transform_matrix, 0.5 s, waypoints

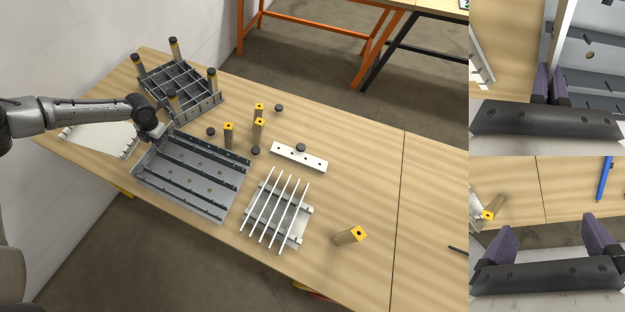R 480 -450 311, 0 0 -100, 0 -100 0, 94. L 503 455 75, 0 0 -100, -5 -100 0, 5. Base. Head 23 60. Camera 221 26 708, 46 19 -87, 39 -92 0
right matrix: 1.000 0.002 0.001 0.480 0.002 -1.000 -0.002 -0.450 0.001 0.002 -1.000 0.311; gripper: 0.094
left matrix: 0.999 -0.054 0.004 0.503 -0.054 -0.999 0.002 0.455 0.003 -0.002 -1.000 0.075; gripper: 0.005
base: 0.000 0.000 0.000
head: 0.401 1.051

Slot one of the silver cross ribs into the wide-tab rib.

right matrix: 1.000 0.002 0.000 0.480 0.002 -1.000 -0.001 -0.450 0.000 0.001 -1.000 0.310
left matrix: 0.998 -0.055 0.000 0.503 -0.055 -0.998 0.001 0.456 0.000 -0.001 -1.000 0.046; gripper: 0.000
